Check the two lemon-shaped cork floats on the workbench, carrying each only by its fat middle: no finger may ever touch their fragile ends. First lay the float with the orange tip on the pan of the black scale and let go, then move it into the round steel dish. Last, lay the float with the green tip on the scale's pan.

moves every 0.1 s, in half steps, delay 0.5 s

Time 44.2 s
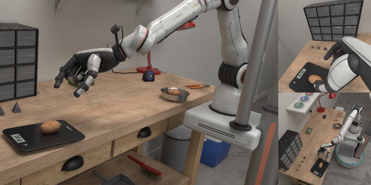C516 R450575498459574448422500562052t521516677i522616678m509562605r486557594l469555584e581484568

hold
hold
hold
hold
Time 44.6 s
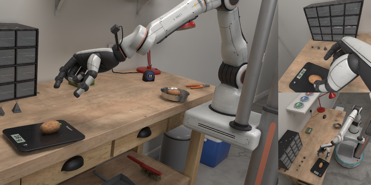C516 R450575498459574448422500562052t521516677i522616678m509562605r486557594l469555584e581484568

hold
hold
hold
hold
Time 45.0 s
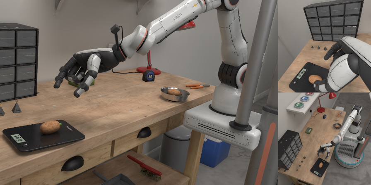C516 R450575498459574448422500562052t521516677i522616678m509562605r486557594l469555584e581484568

done
